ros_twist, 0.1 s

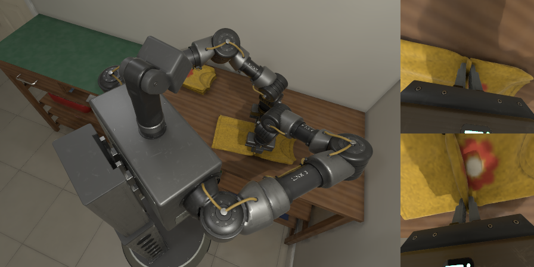R 458 -93 33, 13 11 -99, 63 -78 0, 8. L 565 -6 32, 3 2 -100, 63 -78 0, 8. Base. Camera -74 -320 942, 36 40 -84, 79 -61 4

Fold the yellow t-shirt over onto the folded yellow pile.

right_twist: {linear: {x: 0.001, y: 0.000, z: 0.104}, angular: {x: 0.04, y: -0.01, z: 0.00}}
right_gripper: {position: 0.008}
left_twist: {linear: {x: 0.003, y: -0.002, z: 0.103}, angular: {x: 0.03, y: -0.05, z: 0.00}}
left_gripper: {position: 0.008}
cmd_vel: {linear: {x: 0.000, y: 0.000}, angular: {z: 0.00}}
